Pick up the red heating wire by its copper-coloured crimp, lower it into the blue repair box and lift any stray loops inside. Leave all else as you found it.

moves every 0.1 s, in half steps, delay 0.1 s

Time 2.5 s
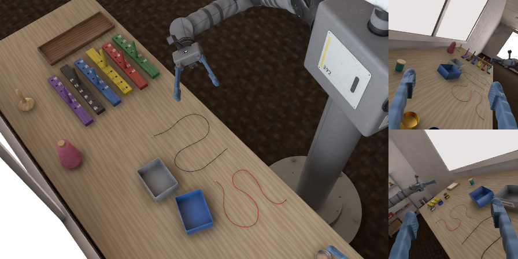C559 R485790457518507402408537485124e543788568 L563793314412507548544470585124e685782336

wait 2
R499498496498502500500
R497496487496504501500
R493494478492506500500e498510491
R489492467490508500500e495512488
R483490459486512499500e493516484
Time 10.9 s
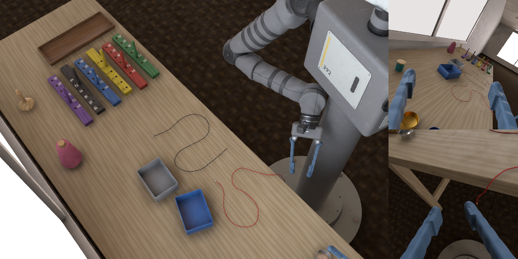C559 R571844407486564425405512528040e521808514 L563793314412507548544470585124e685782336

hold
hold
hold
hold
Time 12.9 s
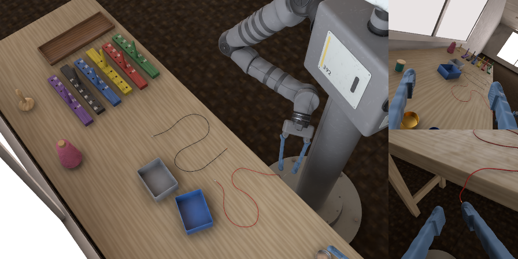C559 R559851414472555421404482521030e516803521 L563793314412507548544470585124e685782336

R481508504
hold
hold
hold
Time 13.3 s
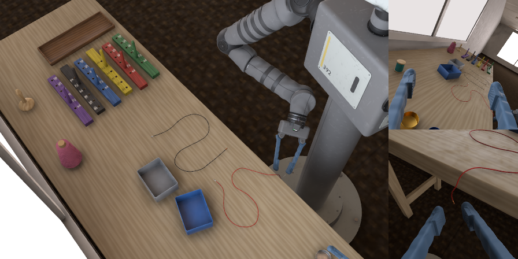C559 R557852414471553420404478520030e515802522 L563793314412507548544470585124e685782336

hold
R496502491500500500490
R492506480
R490510471
R491514469
R490516471
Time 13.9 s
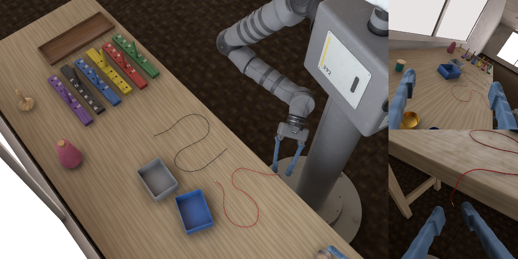C559 R556853411471553420405478520025e515802519 L563793314412507548544470585124e685782336

R491516475
R493512484
hold
R499502498
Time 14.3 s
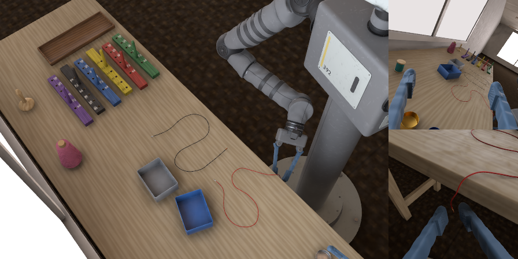C559 R555855407471553420405478520020e515803516 L563793314412507548544470585124e685782336

R500500500500500500480
hold
hold
hold
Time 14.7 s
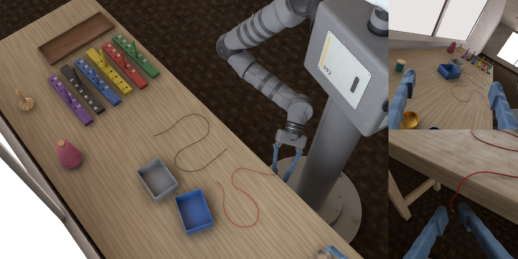C559 R554855407471553420405478520002e515803516 L563793314412507548544470585124e685782336

R500500500
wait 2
R500500500500500500516
hold
R499504498
R497508495
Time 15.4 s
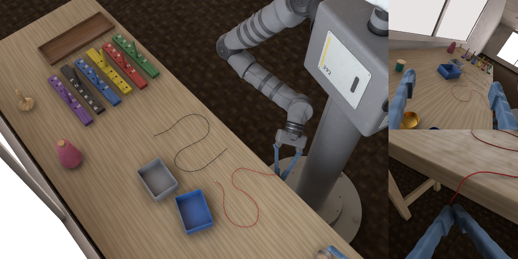C559 R554855407471553420405478520000e515803516 L563793314412507548544470585124e685782336

R497508495500500500492
R499506498
hold
hold
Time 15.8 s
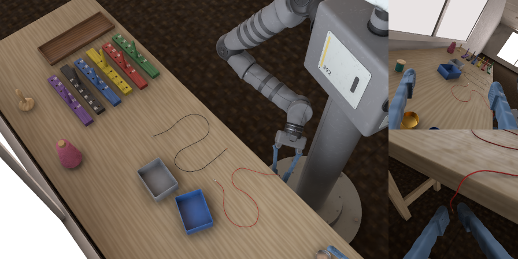C559 R554857406471553420405478520011e515803515 L563793314412507548544470585124e685782336

hold
hold
hold
R502486509500504498500
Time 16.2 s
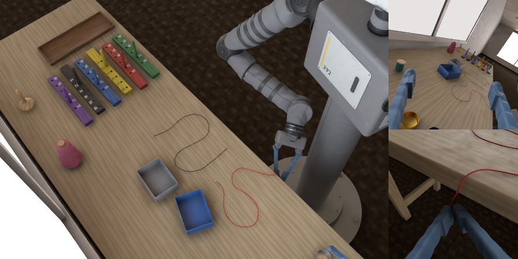C559 R554857406471553420405478520001e515803515 L563793314412507548544470585124e685782336

R504470517499508494500
R503442523498516491500e513506522
R495418521496524489500
R480394508495532486500
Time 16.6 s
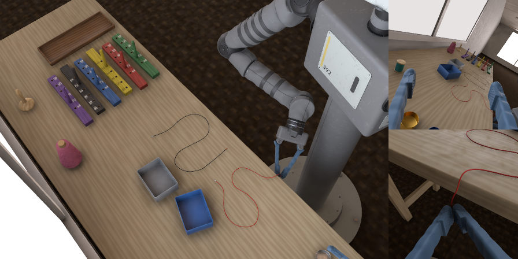C559 R555851409469554422405482525001e516803518 L563793314412507548544470585124e685782336

R462384495495536486500
R438386477496538489500
R420398463498536491500
R406412453500534492500e510520441
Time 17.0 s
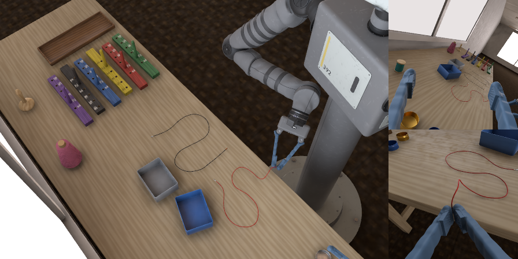C559 R546831407457555429412490546001e522808517 L563793314412507548544470585124e685782336

R399418448502530492500e501512433
R399416449503524495500
R404410455505518495500
R408402462505514495500
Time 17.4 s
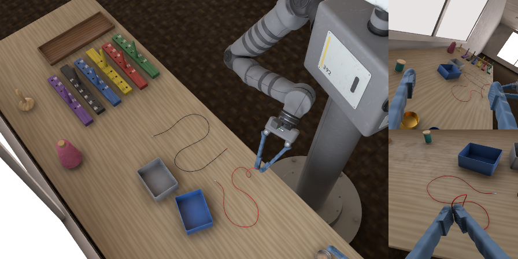C559 R530817399449559437419493558001e521809506 L563793314412507548544470585124e685782336

R412398465505510495500
R417392468505506495500
R423388470
R429384471501500496500
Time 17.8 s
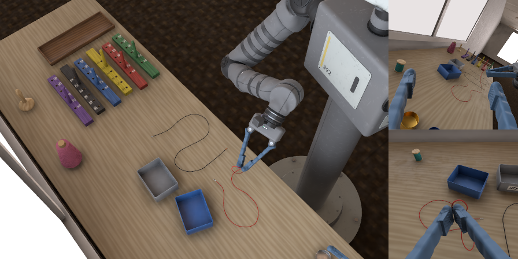C559 R517802394449562441421494561001e519807497 L563793314412507548544470585124e685782336

R433382472501500496500
R433380472501500496500
R435380470501500496500
R441376472499498498500
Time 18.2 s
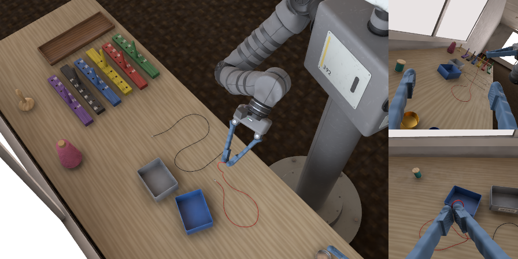C559 R505781388450564441421495561001e511798480 L563793314412507548544470585124e685782336

R447372471496498499500e427392452
R455368473e412366473
R459368474494498501500e413352486
R463366475494496501500e434364482
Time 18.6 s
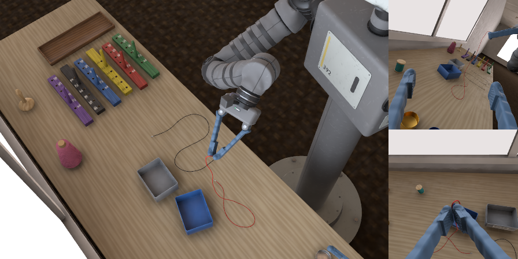C559 R496760384451563440421496561001e498778473 L563793314412507548544470585124e685782336

R465366473494496501500e456384475
R465366473494496501500e473396467
R465366473494496501500e482402463
R470364479493496503500e487402466
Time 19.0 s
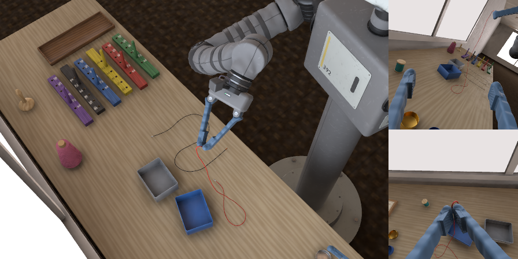C559 R490738379452561437419498559001e492759469 L563793314412507548544470585124e685782336

R475362486493498503500e491400469
R483360492491498502500e493398476
R489358495491500502500e497396479
R492358498491500504500
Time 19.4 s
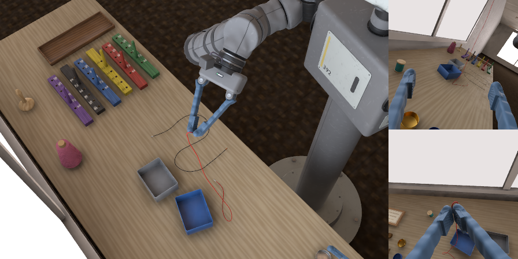C559 R487715377453559434419500558001e490742464 L563793314412507548544470585124e685782336

R494358499491500504500e500384498
R494358499491498504500e506384501
R492360498491498504500e513392497
R494368499491498502500e519406488
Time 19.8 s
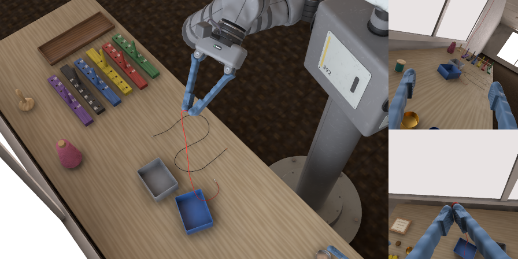C559 R486692377452555432418501558000e491723464 L563793314412507548544470585124e685782336

R494380499491500502500e525420483
R496404499493500503500e522438485
R496430501e517456488
R498460500
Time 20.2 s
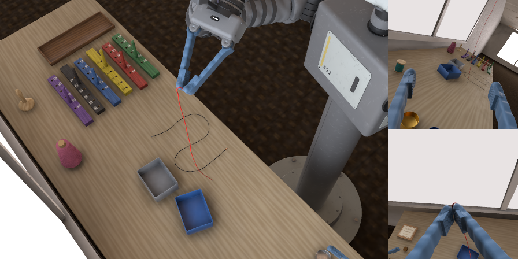C559 R485676377452553430418502558000e494713462 L563793314412507548544470585124e685782336

R498480501498500501500
R500494500
hold
hold
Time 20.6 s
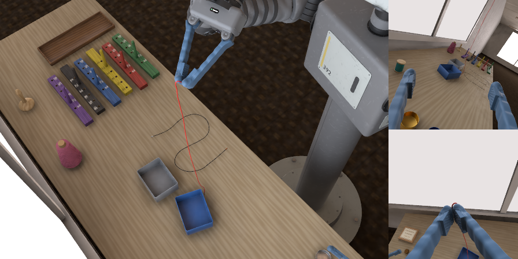C559 R485672377452552429418502557000e496710461 L563793314412507548544470585124e685782336

hold
hold
hold
hold
